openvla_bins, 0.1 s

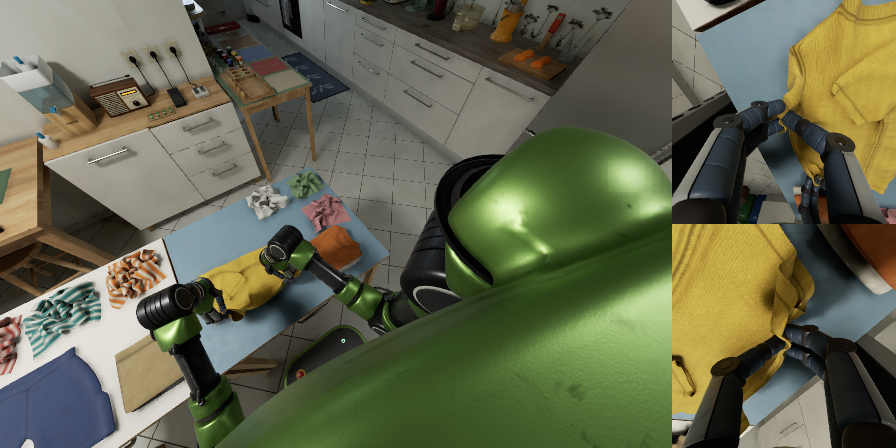R -182 187 790, 10 65 75, 96 13 -24, 0, tips 0 -7 143, 12 8 145, -12 8 145. L -346 266 684, 10 65 75, -22 -72 65, 0, tips 0 6 144, 12 -7 146, -12 -6 146. Base. Camera 1637, 0 -53 -85

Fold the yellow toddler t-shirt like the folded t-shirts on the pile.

127 126 129 124 131 127 0 128 128 128 128 128 128 128 128 128 125 122 130 124 130 127 0 128 128 128 128 128 128 128 128 128 128 128 128
